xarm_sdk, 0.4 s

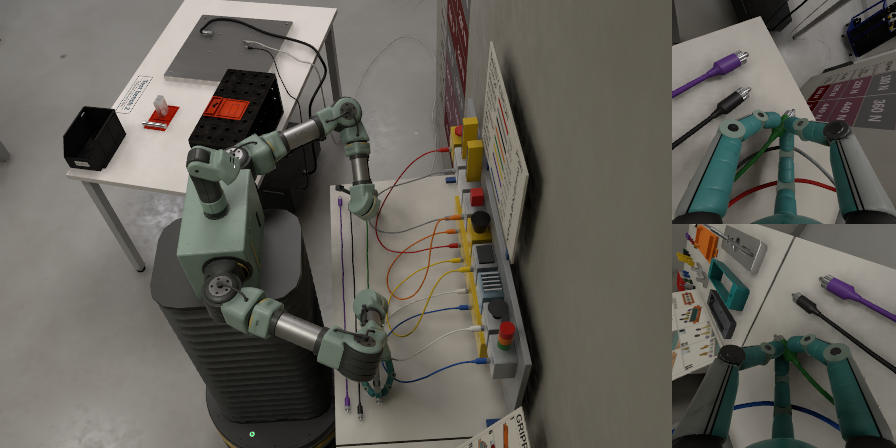R 394 -336 842, 0 -75 -67, 0 67 -75, 8, tips 0 -8 143, 13 5 145, -13 4 145. L 394 365 844, 0 74 -67, 0 67 74, 8, tips 0 9 143, 13 -5 146, -13 -3 145. Base. Camera 447 -1100 2553, -7 62 -78, 99 -2 -11
right.set_servo_cartesian([394.2, -335.8, 842.4, -131.8, 0.0, 180.0])
right.set_gripper_position(48)
right.move_thumb(0.0, -8.4, 143.1)
right.move_index(13.3, 5.2, 145.0)
right.move_middle(-12.7, 4.2, 144.6)
left.set_servo_cartesian([394.3, 365.3, 843.6, 132.4, -0.2, 179.9])
left.set_gripper_position(48)
left.move_thumb(0.0, 8.9, 142.9)
left.move_index(13.2, -5.2, 145.5)
left.move_middle(-12.6, -3.2, 145.0)
base.move(0.0, 0.0, 0.0)

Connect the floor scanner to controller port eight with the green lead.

right.set_servo_cartesian([394.3, -334.8, 847.9, -131.8, 0.0, 180.0])
right.set_gripper_position(0)
right.move_thumb(0.0, -3.8, 140.5)
right.move_index(-1.0, 0.0, 137.1)
right.move_middle(1.4, -0.2, 137.2)
left.set_servo_cartesian([393.2, 364.3, 849.1, 132.3, -0.3, 180.0])
left.set_gripper_position(0)
left.move_thumb(0.0, 3.2, 140.0)
left.move_index(-1.3, 0.7, 137.8)
left.move_middle(2.3, 1.4, 137.4)
